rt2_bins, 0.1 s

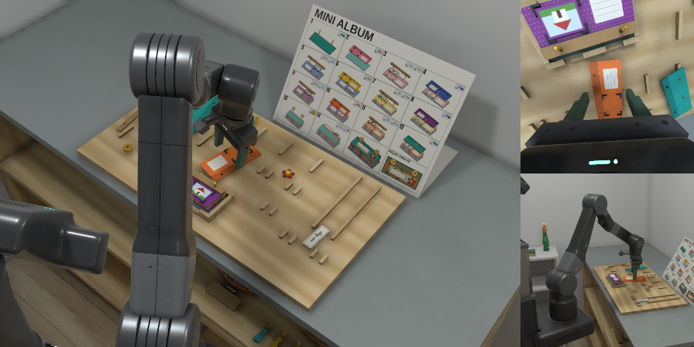R 590 97 61, 6 17 -98, 50 85 18, 68. Camera -380 -340 1145, 63 24 -74, 35 -94 0

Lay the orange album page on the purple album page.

0 128 129 124 128 128 128 98
